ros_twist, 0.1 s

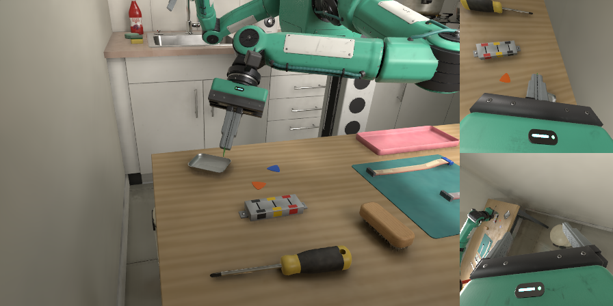R 535 -51 307, 36 71 -61, 60 -67 -44, 110. L 465 634 87, 32 56 -76, 93 -32 16, 0. Camera 546 1201 374, -13 -87 -47, -99 15 1

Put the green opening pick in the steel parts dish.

right_twist: {linear: {x: 0.000, y: 0.000, z: 0.000}, angular: {x: 0.00, y: 0.00, z: 0.00}}
right_gripper: {position: 0.110}
left_twist: {linear: {x: 0.053, y: -0.155, z: -0.062}, angular: {x: -0.03, y: -0.14, z: -0.61}}
left_gripper: {position: 0.000}
